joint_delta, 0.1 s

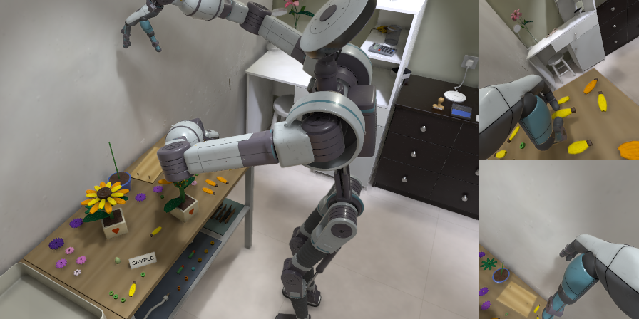R joints 111 36 -71 87 -112 90 -132, 806 -134 632, 0 0 -100, 100 0 0, 119, tips 21 -14 152, 30 130 154, 6 130 155. L joints 85 13 -105 84 95 -35 -33, 569 -226 65, 0 -2 -100, 11 99 -2, 6, tips 24 -38 133, 27 -75 135, 9 -54 88. Torso joints 544. Base. Camera -27 1146 1271, 24 -73 -64, -95 -31 0

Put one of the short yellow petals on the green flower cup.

R498500499500500499500500t500500500i500500500 L528555495557500507523498t500499500i500501499m500500500 B500500500
